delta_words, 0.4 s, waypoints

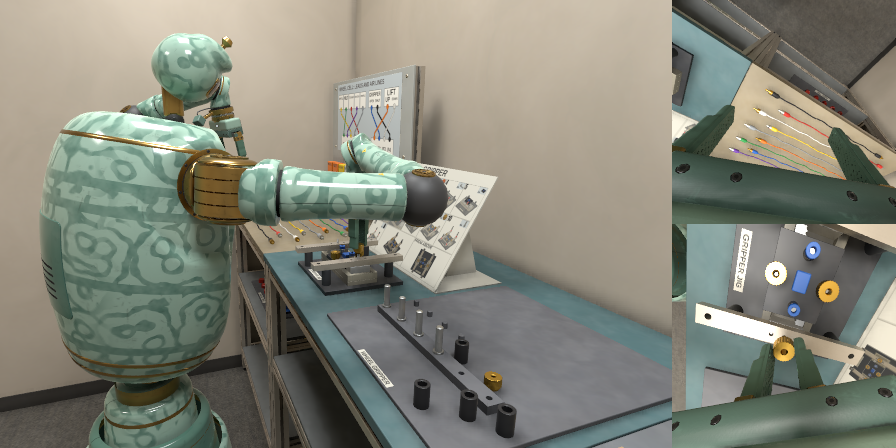R 54 280 967, 0 100 0, 64 0 77, 24. L -305 115 1269, 16 98 13, -65 0 76, 110. Base. Camera 388, 0 24 97, 100 0 0

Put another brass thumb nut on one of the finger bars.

R down 10 close 24 L right 0 B500500500
